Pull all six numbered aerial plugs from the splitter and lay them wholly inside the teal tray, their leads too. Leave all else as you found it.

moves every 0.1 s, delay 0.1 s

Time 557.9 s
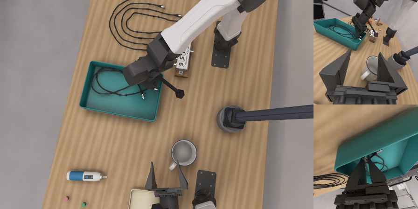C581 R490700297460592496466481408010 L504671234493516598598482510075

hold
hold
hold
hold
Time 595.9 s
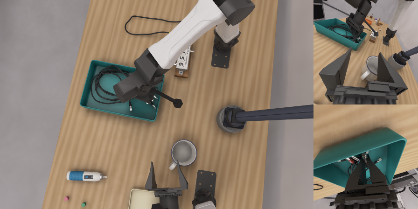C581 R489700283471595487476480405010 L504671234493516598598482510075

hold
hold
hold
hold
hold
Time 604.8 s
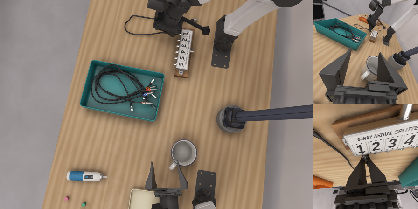C581 R512702353468595505486500401010 L504671234493516598598482510075

R422459510505499538500
R453470506503500524500
R470478503502500516500
hold
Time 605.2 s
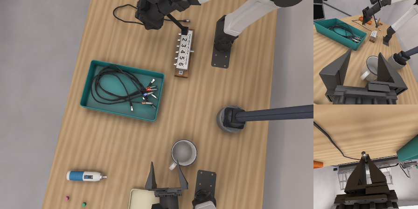C581 R487691356433574509487500401010 L504671234493516598598482510075

R488490501
hold
hold
hold
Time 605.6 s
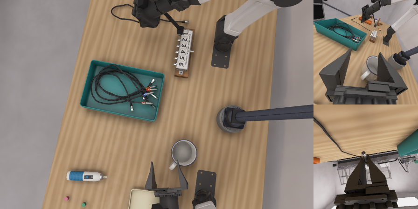C581 R483689356429569509487500401010 L504671234493516598598482510075

hold
hold
hold
hold
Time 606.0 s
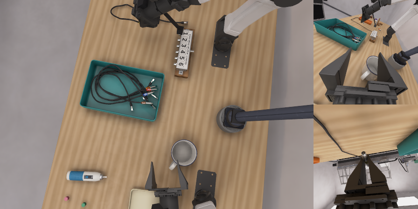C581 R483689356428569509487500401010 L504671234493516598598482510075

hold
hold
hold
hold
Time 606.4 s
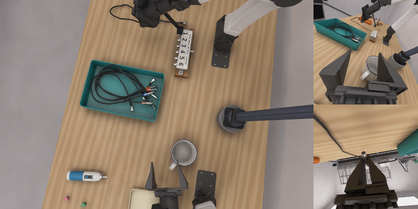C581 R483689356428569509487500401010 L504671234493516598598482510075

hold
hold
hold
hold
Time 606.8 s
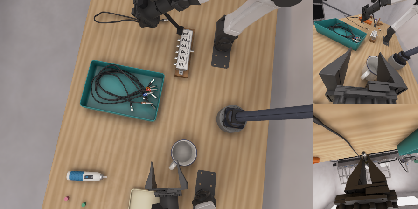C581 R483689356428569509487500401010 L504671234493516598598482510075

hold
hold
hold
hold
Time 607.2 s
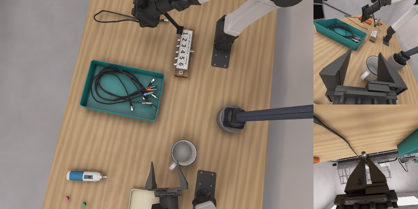C581 R483689356428569510487500401010 L504671234493516598598482510075

hold
hold
hold
hold
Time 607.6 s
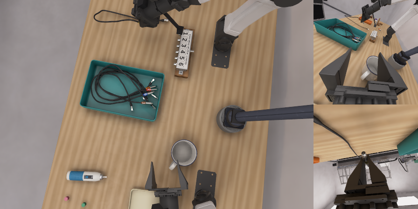C581 R483689356428569510487500401010 L504671234493516598598482510075

hold
hold
hold
hold
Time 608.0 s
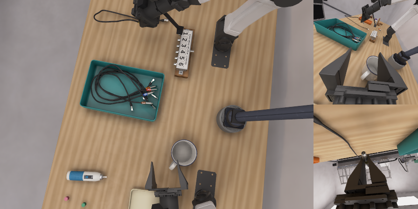C581 R483689356428569510487500401010 L504671234493516598598482510075

hold
hold
hold
hold
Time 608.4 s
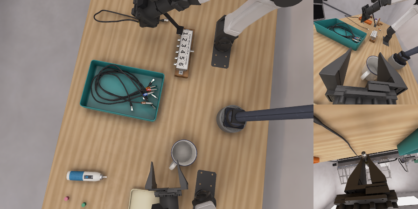C581 R483689356428569510487500401010 L504671234493516598598482510075

hold
hold
hold
hold
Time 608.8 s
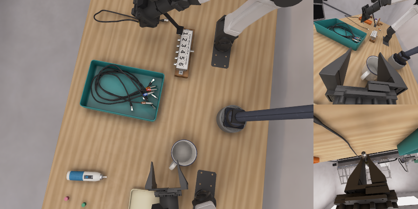C581 R483689356428569510487500401010 L504671234493516598598482510075

hold
hold
hold
hold
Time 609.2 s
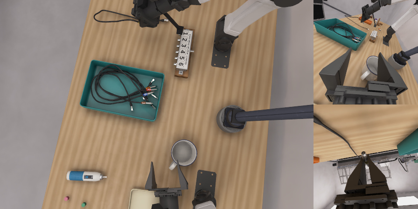C581 R483689356428569510487500401010 L504671234493516598598482510075

hold
hold
hold
hold
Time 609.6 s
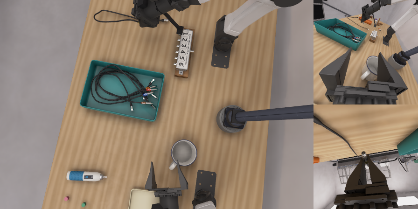C581 R483689356428569510487500401010 L504671234493516598598482510075

hold
hold
hold
hold
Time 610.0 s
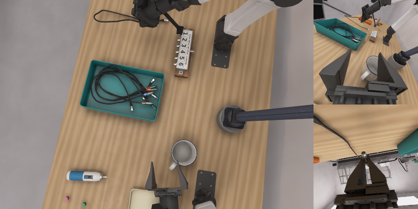C581 R483689356428569510487500401010 L504671234493516598598482510075

hold
hold
hold
hold
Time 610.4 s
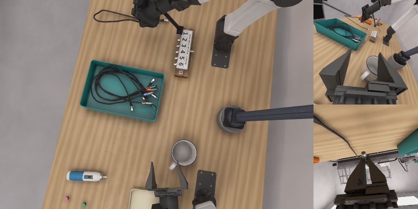C581 R483689356428569510487500401010 L504671234493516598598482510075

hold
hold
hold
hold
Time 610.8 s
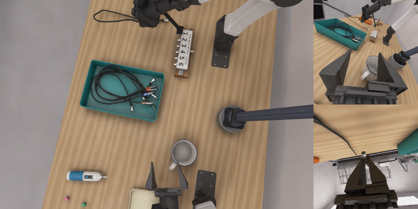C581 R483688356428569510487500401010 L504671234493516598598482510075

hold
hold
hold
hold
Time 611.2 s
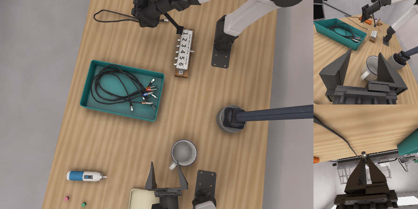C581 R483688356428569510487500401010 L504671234493516598598482510075

hold
hold
hold
hold
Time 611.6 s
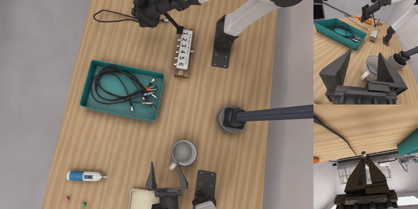C581 R483688356428569510487500401010 L504671234493516598598482510075

hold
hold
hold
hold
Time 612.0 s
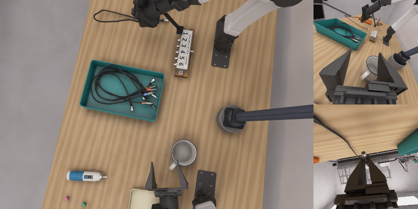C581 R483688356428569510487500401010 L504671234493516598598482510075

hold
hold
hold
hold
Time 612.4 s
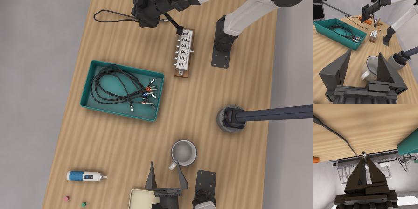C581 R483688356428569510487500401010 L504671234493516598598482510075

hold
hold
hold
hold
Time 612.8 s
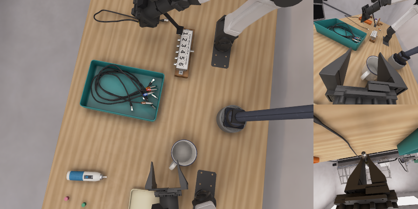C581 R483688356428569510487500401010 L504671234493516598598482510075

hold
hold
hold
hold
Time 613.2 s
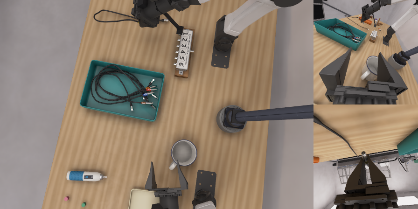C581 R483688356428569510487500401010 L504671234493516598598482510075

hold
hold
hold
hold
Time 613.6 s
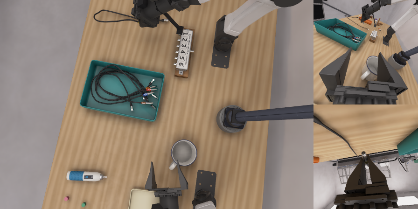C581 R483688356428569510487500401010 L504671234493516598598482510075

hold
hold
hold
hold
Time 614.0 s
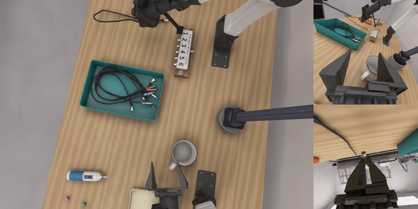C581 R483688356428569510487500401010 L504671234493516598598482510075

hold
hold
hold
hold
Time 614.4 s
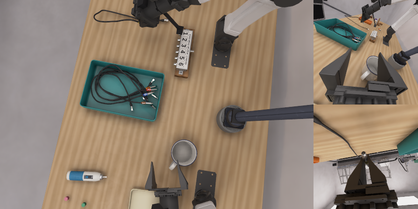C581 R483688356428569510487500401010 L504671234493516598598482510075

hold
hold
hold
hold
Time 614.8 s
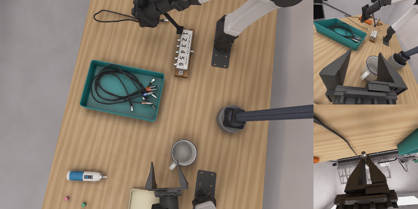C581 R483688356428569510487500401010 L504671234493516598598482510075

hold
hold
hold
hold
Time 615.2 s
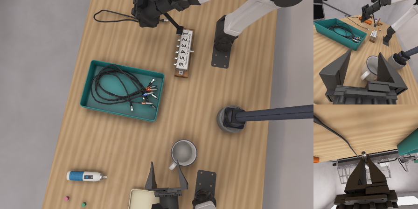C581 R483688356428569510487500401010 L504671234493516598598482510075

hold
hold
hold
hold
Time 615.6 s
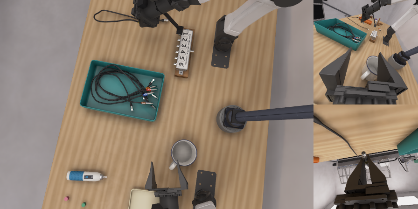C581 R483688356428569510487500401010 L504671234493516598598482510075

hold
hold
hold
hold
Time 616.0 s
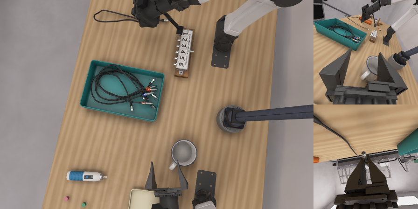C581 R483688356428569510487500401010 L504671234493516598598482510075

hold
hold
hold
hold
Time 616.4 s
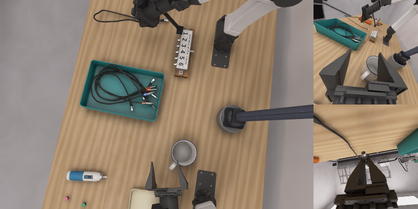C581 R483688356428569510487500401010 L504671234493516598598482510075

hold
hold
hold
hold
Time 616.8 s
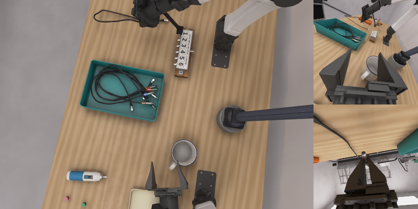C581 R483688356428569510487500401010 L504671234493516598598482510075

hold
hold
hold
hold
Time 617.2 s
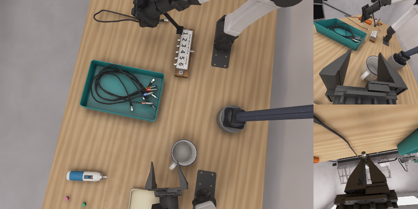C581 R483688356428569510487500401010 L504671234493516598598482510075

hold
hold
hold
hold
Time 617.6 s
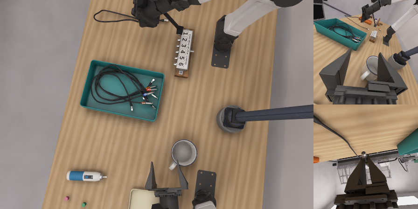C581 R483688356428569510487500401010 L504671234493516598598482510075

hold
hold
hold
hold
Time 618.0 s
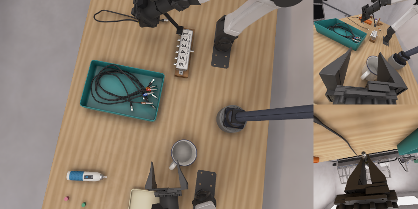C581 R483688356428569510487500401010 L504671234493516598598482510075

hold
hold
hold
hold
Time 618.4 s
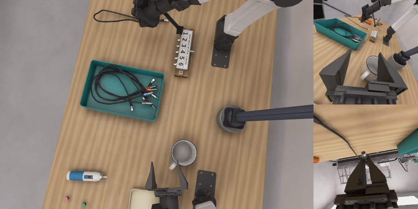C581 R483688356428569510487500401010 L504671234493516598598482510075

hold
hold
hold
hold
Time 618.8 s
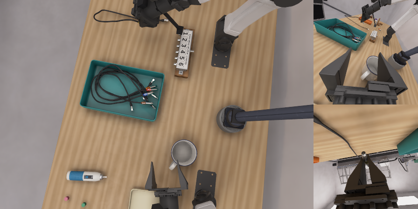C581 R483688356428569510487500401010 L504671234493516598598482510075

hold
hold
hold
hold
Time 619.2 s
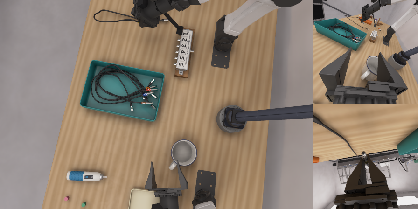C581 R483688356428569510487500401010 L504671234493516598598482510075

hold
hold
hold
hold
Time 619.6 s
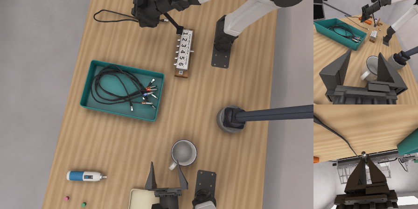C581 R483688356428569510487500401010 L504671234493516598598482510075

hold
hold
hold
hold
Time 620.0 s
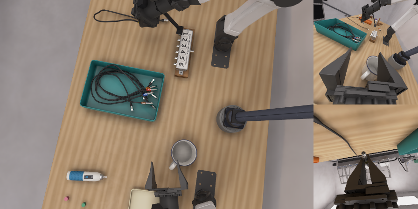C581 R483688356428569510487500401010 L504671234493516598598482510075

hold
hold
hold
hold
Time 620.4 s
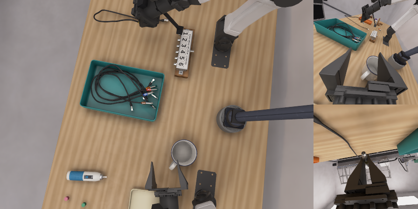C581 R483688356428569510487500401010 L504671234493516598598482510075

hold
hold
hold
hold
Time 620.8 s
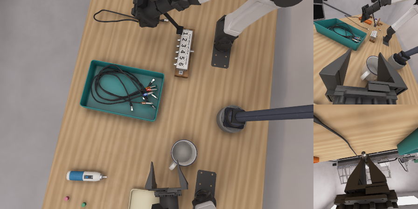C581 R483688356428569510487500401010 L504671234493516598598482510075

hold
R496489498498499503500
R495479494496498504500
R492460485491495506500
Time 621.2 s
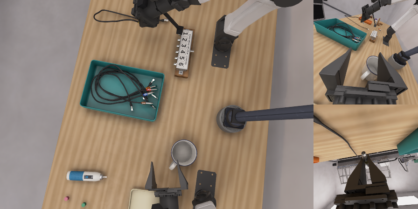C581 R483688356428569510487500401010 L504671234493516598598482510075

R493445474486493507500
R500433461481491508500
R510428450477489508500
R520429441474488507500
